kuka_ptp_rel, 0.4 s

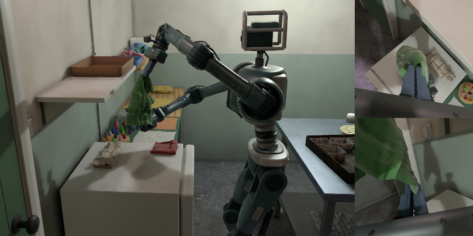R joints 65 20 -83 76 19 9 48, 601 100 221, 47 88 -3, 88 -47 0, 4. L joints 127 13 -97 75 93 -104 93, 531 88 469, 43 31 -85, 59 -81 1, 2. Torso joints 469. Base. Camera 291 1581 773, 6 -95 -32, -100 -7 0

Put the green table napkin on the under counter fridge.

R: PTP_REL {A1 1.24, A2 0.50, A3 -1.31, A4 0.60, A5 0.44, A6 -0.37, A7 0.96}
R: GRIP(0.3)
L: PTP_REL {A1 -0.03, A2 0.89, A3 0.10, A4 1.12, A5 -0.10, A6 0.24, A7 -0.19}
L: GRIP(0.0)
